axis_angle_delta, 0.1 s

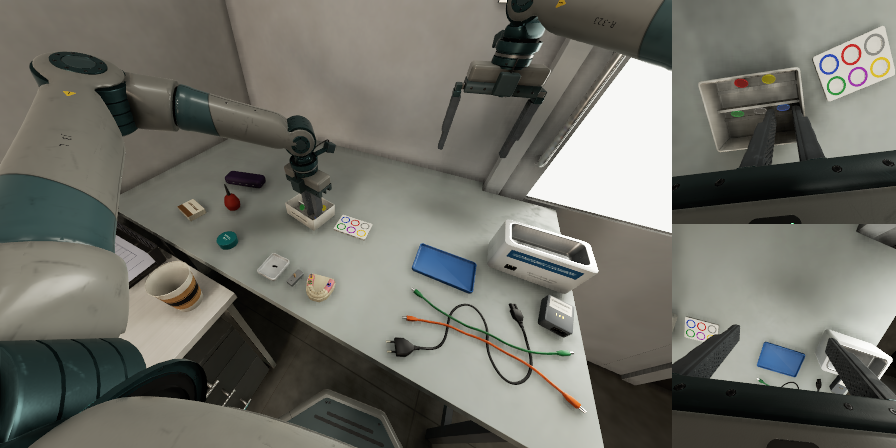R 725 -127 1059, 0 0 -100, 0 -100 0, 128. L 609 251 835, 10 -4 -99, -38 -92 0, 25. Camera 134 26 1319, 67 22 -71, 31 -95 0

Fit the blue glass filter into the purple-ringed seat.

right position: 0.0 0.0 0.0; rotation: 0.65 -0.75 -0.16 0.1
left position: 0.0 0.0 -1.2; rotation: -0.52 0.85 -0.09 0.1
